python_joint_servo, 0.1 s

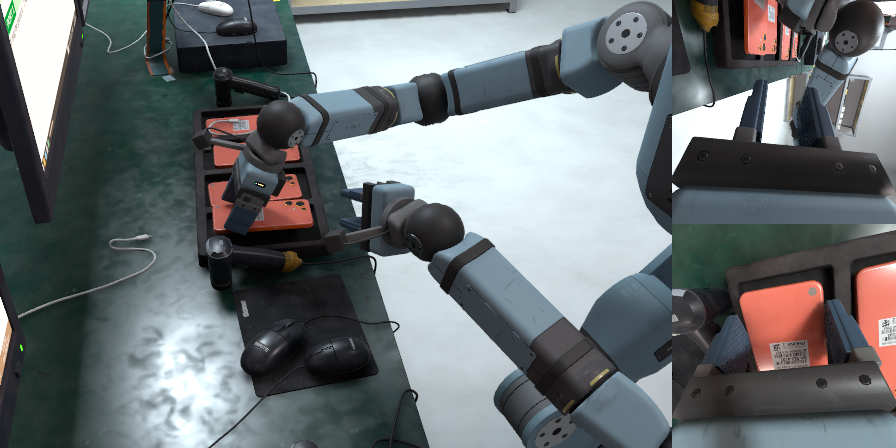R joints 35 51 -26 96 -136 83 39, 664 -497 66, 46 -10 -88, -31 -95 -5, 75. L joints 61 -4 -70 83 -118 36 69, 550 -297 167, 16 -93 -34, -22 -37 90, 32. Torso joints 188. Camera 1002 505 858, -37 -70 -62, -89 46 1
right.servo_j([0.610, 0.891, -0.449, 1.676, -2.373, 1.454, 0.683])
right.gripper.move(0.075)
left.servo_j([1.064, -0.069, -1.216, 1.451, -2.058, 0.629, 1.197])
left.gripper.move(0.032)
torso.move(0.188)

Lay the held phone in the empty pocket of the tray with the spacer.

right.servo_j([0.630, 0.885, -0.480, 1.665, -2.400, 1.488, 0.676])
right.gripper.move(0.066)
left.servo_j([1.064, -0.069, -1.216, 1.452, -2.057, 0.629, 1.196])
